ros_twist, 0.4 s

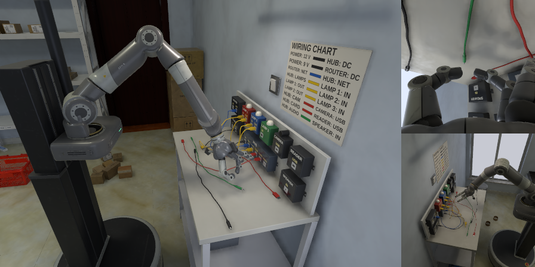R 695 -70 58, 41 -29 -86, 62 78 4, 22, tips 0 -24 158, 30 124 158, 0 22 160, -30 126 155. Camera 507 -860 671, 4 89 -45, 100 -4 -1

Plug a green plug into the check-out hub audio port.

twist: {linear: {x: 0.004, y: -0.009, z: -0.023}, angular: {x: 0.00, y: 0.00, z: 0.00}}
gripper: {position: 0.023}
thumb: {thumb_x: 0.000, thumb_y: 0.000, thumb_z: 0.000}
index: {index_x: 0.000, index_y: 0.000, index_z: 0.000}
middle: {middle_x: 0.000, middle_y: 0.000, middle_z: 0.000}
ring: {ring_x: 0.000, ring_y: 0.000, ring_z: 0.000}
